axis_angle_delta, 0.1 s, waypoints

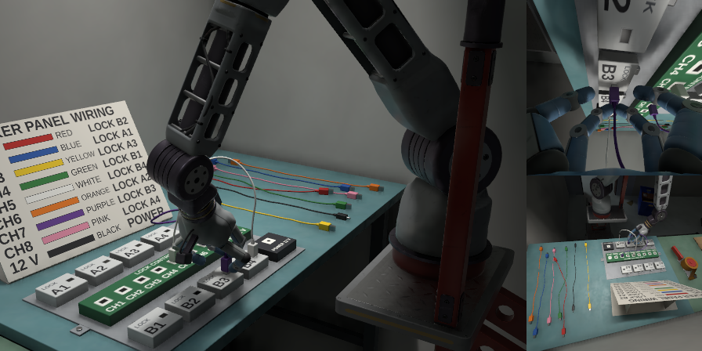R 624 189 51, 9 -54 -84, 99 15 1, 47, tips 18 -31 131, 18 32 130, -18 8 146, -18 -8 147. Base. Camera 50 986 533, 50 -81 -31, -85 -53 1

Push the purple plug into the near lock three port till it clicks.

position: 0.0 0.0 -0.6; gripper: 4.8; thumb: 0.0 0.0 0.0; index: 0.0 0.0 0.0; middle: 0.0 -1.2 -0.5; ring: 0.0 1.2 -0.6
base: 0.0 0.0 0.0
